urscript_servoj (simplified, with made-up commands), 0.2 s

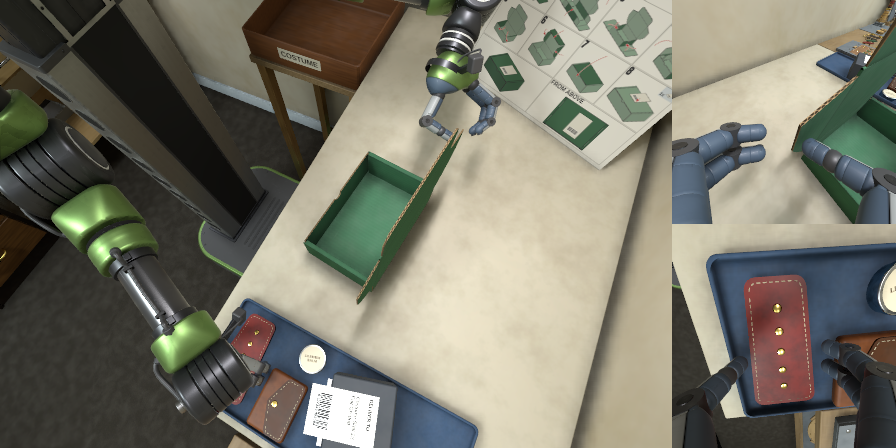R joints 22 8 72 -16 -114 -26, 417 -382 33, 6 -1 -100, 100 4 6, 80, tips 0 -49 146, 12 49 147, -12 48 147. L joints 15 15 69 63 -101 11, 616 159 168, 59 -59 -56, -71 -71 0, 34, tips 0 26 129, 12 -25 130, -12 -25 130. Torso joints 818. Base. Camera 628 -262 706, -25 28 -93, 87 48 -9
right: servoj([0.3789, 0.1421, 1.2647, -0.2775, -1.9831, -0.4459])
right: rq_move(93)
right: set_thumb([0.000, -0.049, 0.146])
right: set_index([0.012, 0.049, 0.147])
right: set_middle([-0.012, 0.048, 0.147])
left: servoj([0.2576, 0.2570, 1.2101, 1.0952, -1.7592, 0.1976])
left: rq_move(187)
left: set_thumb([0.000, 0.026, 0.129])
left: set_index([0.012, -0.025, 0.130])
left: set_middle([-0.012, -0.025, 0.130])
set_torso([0.818])
set_base([0.000, 0.000, 0.0000])

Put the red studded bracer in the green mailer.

right: servoj([0.3760, 0.2009, 1.1346, -0.2720, -1.9765, -0.4153])
right: rq_move(91)
right: set_thumb([0.000, -0.050, 0.146])
right: set_index([0.012, 0.048, 0.147])
right: set_middle([-0.012, 0.049, 0.147])
left: servoj([0.2578, 0.2564, 1.2110, 1.0952, -1.7595, 0.1974])
left: rq_move(186)
left: set_index([0.012, -0.025, 0.131])
left: set_middle([-0.012, -0.025, 0.131])
set_base([0.000, 0.000, -0.0001])
